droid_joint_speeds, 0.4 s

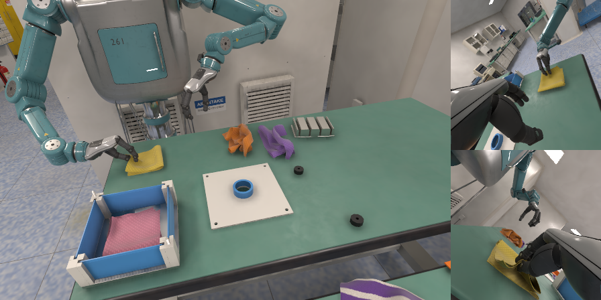R joints 29 32 -55 73 -46 54 71, 385 -47 28, 2 67 -74, 2 74 67, 0, tips 14 40 125, 26 48 125, 4 50 126. L joints 22 68 -44 137 48 -48 13, 344 185 142, 6 -7 -100, -65 75 -9, 62, tips 15 -8 124, 21 -86 125, 4 -85 125. Torso joints 366. Base. Camera 1102 175 503, -81 10 -57, 18 98 -8

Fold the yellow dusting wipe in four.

[0.01, -0.01, -0.02, 0.01, -0.02, -0.02, 0.02, 1.00, 0.000, 0.000, 0.000, 0.000, 0.000, 0.000, 0.000, 0.000, 0.000, 0.00, 0.00, 0.00, 0.00, 0.00, 0.00, 0.00, 0.36, 0.000, 0.000, 0.000, 0.000, 0.000, 0.000, 0.000, 0.000, 0.000, 0.000, 0.000, 0.000, 0.000]
